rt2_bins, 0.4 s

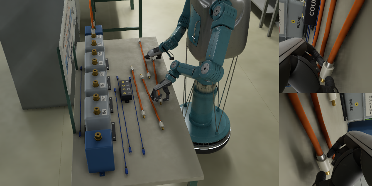R 346 -154 7, -3 -54 -84, 100 -6 0, 22, tips 17 22 106, 17 73 107, 6 44 74. L 380 302 6, 4 54 -84, -100 7 0, 15, tips 17 -26 106, 17 -68 108, 6 -43 74. Base. Camera 677 1658 1204, -10 -77 -63, -99 13 -1

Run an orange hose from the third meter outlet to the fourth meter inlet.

0 128 128 127 128 128 128 203 128 130 128 128 126 128 128 128 128 128 128 127 128 127 127 222 128 125 128 128 130 128 128 128 128 128 128 128
